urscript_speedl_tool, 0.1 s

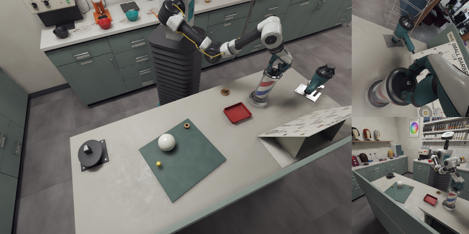R 491 589 688, 0 100 0, 100 0 -8, 34, tips 14 22 125, 24 71 125, 6 71 126, -10 40 66, -21 39 59. Base. Camera 841, -3 82 57, 100 4 0

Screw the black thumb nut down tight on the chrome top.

speedl(in_tool([-0.005, -0.004, 0.001, -0.04, 0.01, -1.76]), a=5)
rq_move(166)
set_thumb([0.000, 0.000, 0.000])
set_index([0.000, 0.000, 0.000])
set_middle([0.000, 0.000, 0.000])
set_ring([0.000, 0.000, 0.000])
set_little([0.000, 0.000, 0.000])
set_base([0.000, 0.000, 0.00])
